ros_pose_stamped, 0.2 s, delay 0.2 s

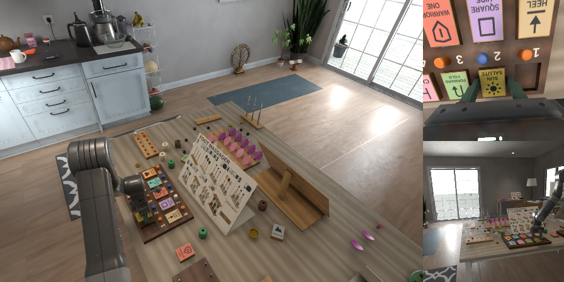R 259 479 34, 0 0 -100, 0 -100 0, 62. Base. Camera 164 -209 1042, 42 63 -65, 84 -54 3
pose: {position: {x: 0.2588, y: 0.4791, z: 0.0345}, orientation: {x: 1.000, y: -0.002, z: 0.001, w: 0.002}}
gripper: {position: 0.0620}
base: {forward: 0.0000, left: 0.0000, turn_left: 0.000}

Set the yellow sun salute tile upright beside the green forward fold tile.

pose: {position: {x: 0.2608, y: 0.4774, z: 0.0553}, orientation: {x: 1.000, y: -0.002, z: 0.002, w: 0.002}}
gripper: {position: 0.0684}
